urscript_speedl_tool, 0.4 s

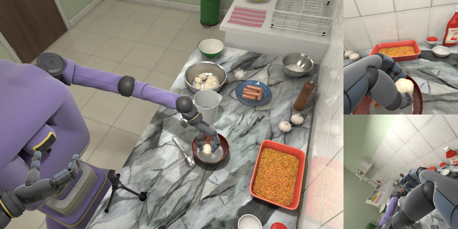R -336 536 304, 13 7 99, 98 13 -14, 83, tips 17 -11 104, 26 92 107, 7 92 107. L 72 894 528, -6 85 -53, -99 0 12, 31, tips 17 -15 106, 26 -62 107, 7 -62 107. Camera 1004, -7 78 62, 100 8 0

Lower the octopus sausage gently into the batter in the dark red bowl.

speedl(in_tool([0.000, 0.000, 0.000, 0.00, 0.00, 0.00]), a=5) # right
rq_move(0) # right
set_thumb([0.000, 0.000, 0.000]) # right
set_index([0.000, 0.000, 0.000]) # right
set_middle([0.000, 0.000, 0.000]) # right
speedl(in_tool([-0.053, -0.029, -0.034, 0.00, -0.05, 0.00]), a=5) # left
rq_move(205) # left
set_thumb([0.000, 0.000, 0.000]) # left
set_index([0.000, 0.000, 0.000]) # left
set_middle([0.000, 0.000, 0.000]) # left
